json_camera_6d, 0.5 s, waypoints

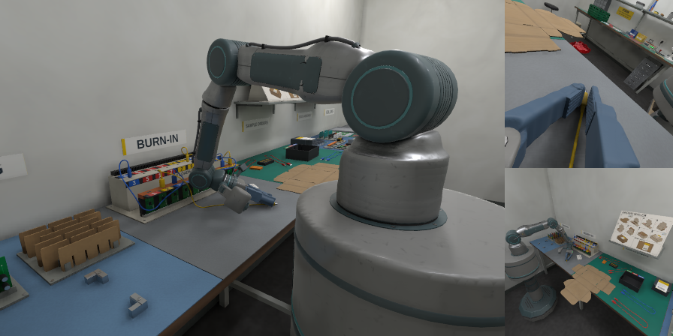R 62 112 934, 92 37 14, 9 17 -98, 8. Base. Camera 1177, 0 -96 -27
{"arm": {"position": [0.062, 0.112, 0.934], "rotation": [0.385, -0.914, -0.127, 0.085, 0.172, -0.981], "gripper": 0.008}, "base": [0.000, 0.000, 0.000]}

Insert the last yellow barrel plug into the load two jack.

{"arm": {"position": [-0.005, 0.009, 0.883], "rotation": [0.727, -0.553, -0.407, -0.133, 0.468, -0.874], "gripper": 0.000}, "base": [0.000, 0.000, 0.000]}
